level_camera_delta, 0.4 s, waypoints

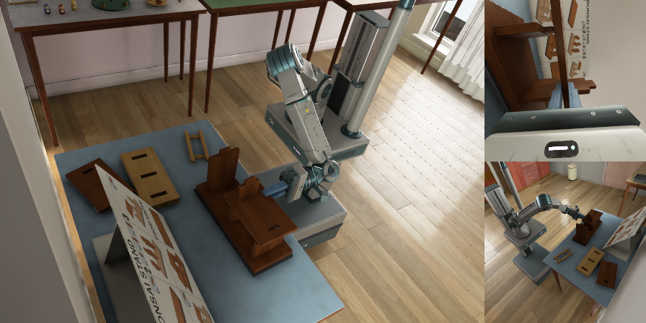R 181 813 722, -85 2 -53, -2 -100 0, 11. Base. Camera 939, 9 69 72, 99 -14 0

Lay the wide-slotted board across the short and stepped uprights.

R499524499502500494489 B500500500
